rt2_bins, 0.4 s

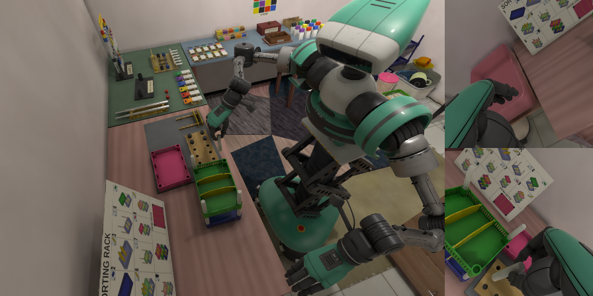R 486 -117 249, 0 -1 -100, 98 19 0, 2, tips 15 37 124, 15 62 125, 7 45 63, -10 42 56, -22 42 51. L 426 418 235, 0 -1 -100, -100 1 0, 96, tips 15 12 123, 21 -106 124, 4 -106 125, -13 -107 122, -28 -104 102. Base. Camera 668 486 907, -20 -62 -76, -94 35 -4

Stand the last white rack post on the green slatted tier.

0 126 152 114 128 128 128 255 128 128 128 128 128 128 128 128 128 128 128 128 128 128 128 128 128 128 128 128 128 0 128 128 128 128 128 128 128 128 128 128 128 128 128 128 128 128 128 128
